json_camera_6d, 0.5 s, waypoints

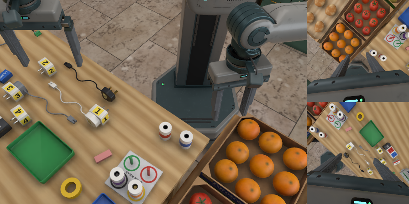R -260 -107 668, 1 56 83, -100 0 1, 128. L 200 28 688, 6 67 74, -98 17 -7, 66. Camera 788, 0 -56 -83
{"right": {"position": [-0.260, -0.107, 0.668], "rotation": [-0.008, 0.829, -0.559, -1.000, -0.003, 0.009], "gripper": 0.128}, "left": {"position": [0.200, 0.028, 0.688], "rotation": [0.172, 0.723, -0.669, -0.983, 0.170, -0.069], "gripper": 0.066}}

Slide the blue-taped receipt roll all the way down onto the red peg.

{"right": {"position": [-0.260, -0.107, 0.668], "rotation": [-0.008, 0.829, -0.560, -1.000, -0.004, 0.008], "gripper": 0.128}, "left": {"position": [0.103, 0.087, 0.780], "rotation": [0.468, 0.392, -0.792, -0.852, 0.438, -0.288], "gripper": 0.066}}
